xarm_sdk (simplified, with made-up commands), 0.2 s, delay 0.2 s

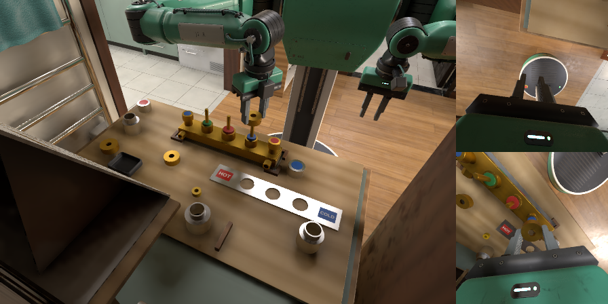R 519 -162 145, 0 -1 -100, -73 69 -1, 43. L 380 141 118, 0 0 -100, -16 -99 0, 26. Camera 1076 -76 560, -69 -19 -70, -27 96 1
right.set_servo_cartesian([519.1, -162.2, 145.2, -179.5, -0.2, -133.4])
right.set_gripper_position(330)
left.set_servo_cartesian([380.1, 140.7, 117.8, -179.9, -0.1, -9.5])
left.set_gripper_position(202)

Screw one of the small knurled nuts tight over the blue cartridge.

right.set_servo_cartesian([520.3, -161.6, 141.3, -179.5, -0.2, -133.4])
right.set_gripper_position(283)
left.set_servo_cartesian([380.0, 140.8, 117.8, -179.9, -0.1, -9.5])
